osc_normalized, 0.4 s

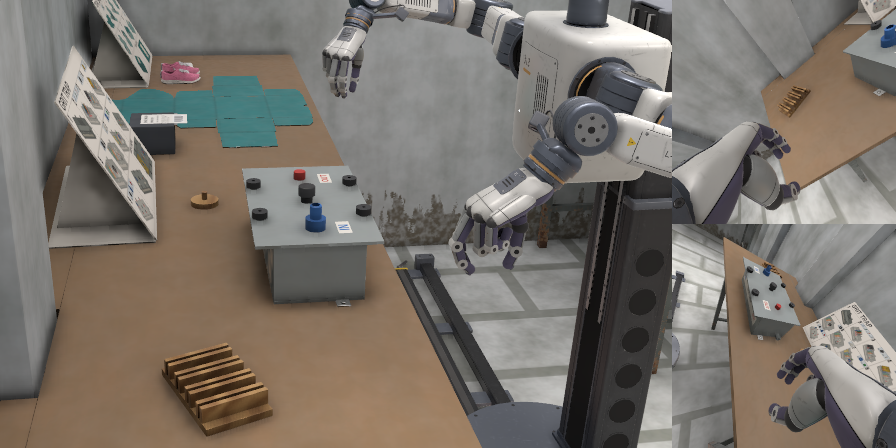R 400 -438 211, 1 0 -100, 66 75 1, 37, tips 15 21 124, 24 73 125, 6 73 125, -10 40 66, -21 40 59. L 379 481 219, 0 0 -100, -100 0 0, 42, tips 15 -18 124, 24 -76 126, 7 -75 126, -10 -40 66, -22 -40 59. Base. Camera 792 1525 752, -17 -90 -40, -98 18 3

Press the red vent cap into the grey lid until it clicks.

[-0.111, -0.222, 0.035, -0.007, 0.013, 0.017, 0.23, 0.000, 0.000, 0.000, 0.000, 0.000, 0.000, 0.000, 0.000, 0.000, 0.000, 0.000, 0.000, 0.000, 0.000, 0.000, 0.000, 0.000, 0.000, 0.000, 0.000, 0.000, 0.12, 0.000, 0.000, 0.000, 0.000, 0.000, 0.000, 0.000, 0.000, 0.000, 0.000, 0.000, 0.000, 0.000, 0.000, 0.000, 0.000, 0.000, 0.000]
